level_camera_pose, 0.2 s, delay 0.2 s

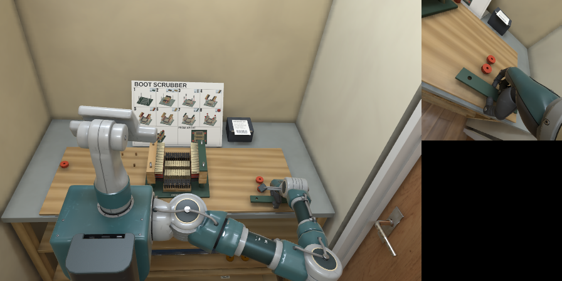R 317 965 803, 0 100 0, -1 0 100, 14, tips 18 26 107, 18 67 108, 6 44 67, -10 40 59, -21 40 53. Base. Camera 996, 5 64 77, 100 -7 0
R579741451500600500499500600014t500500500i500500500m500500500r500500500l500500500 B500500500

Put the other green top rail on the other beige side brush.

R579738451500600500499500600000t500513494i501488494m500501497r500501498l500501498
